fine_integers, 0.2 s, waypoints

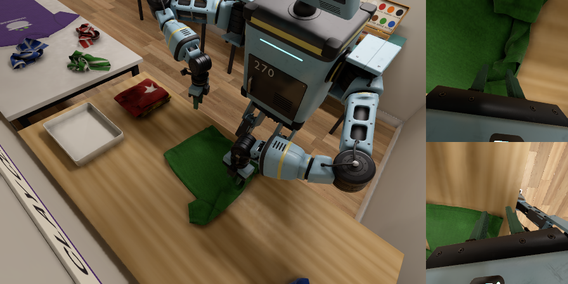R 259 -247 120, -1 0 -100, -94 -34 1, 36. L 403 106 51, -1 0 -100, 0 100 0, 36. Base. Camera 846 301 844, -51 -37 -78, -68 73 10
25905,-24734,11993,25701,-17954,-121,3638,40300,10642,5104,-72,-31317,64,3599,0,0,0

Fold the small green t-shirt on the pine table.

25929,-24743,11982,25700,-17954,-122,3638,40218,10666,3408,-56,-31341,95,3599,13,-10,0
